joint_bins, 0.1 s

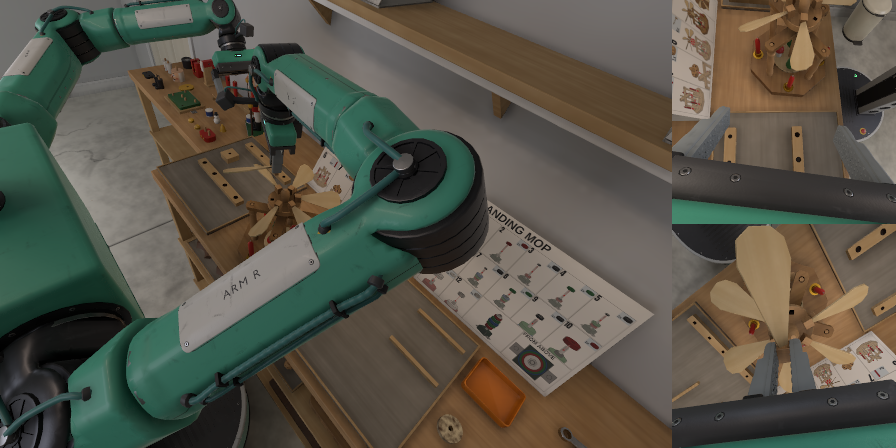R joints 128 18 -105 103 -55 76 100, 486 15 340, 1 8 -100, 39 92 8, 13. L joints 104 60 -90 91 132 -87 -64, 579 286 328, -11 -61 -79, -99 17 1, 110. Torso joints 622. Base. Camera 181 -432 773, 52 42 -74, 74 -65 14

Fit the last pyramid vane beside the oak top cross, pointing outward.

125 123 124 127 127 124 138 0 128 128 128 128 128 128 128 255 128 128 128 128
